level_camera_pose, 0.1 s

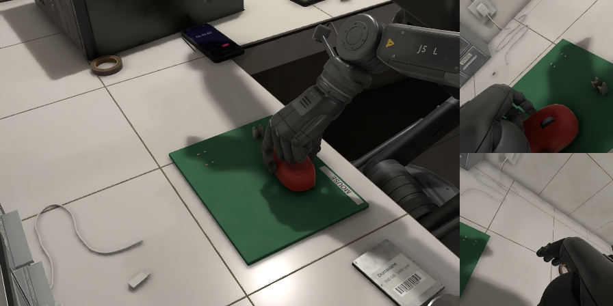R 4 339 829, 0 100 0, -96 0 -29, 96, tips 15 -12 123, 21 106 124, 4 106 125, -13 107 122, -28 104 102. L 79 544 615, 0 100 0, 94 0 35, 34, tips 14 -14 124, 15 -81 125, 7 -45 63, -10 -43 56, -22 -42 51. Camera 1339, -3 65 76, 100 4 0
R501585457500600500404500471096t500500500i500500500m500500500r500500500l500500500 L520636404500600500594500535034t500500500i500500500m500500500r500500500l500500500

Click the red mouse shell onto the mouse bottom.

L520636404500600500594500535035t500501500i499499500r500501500
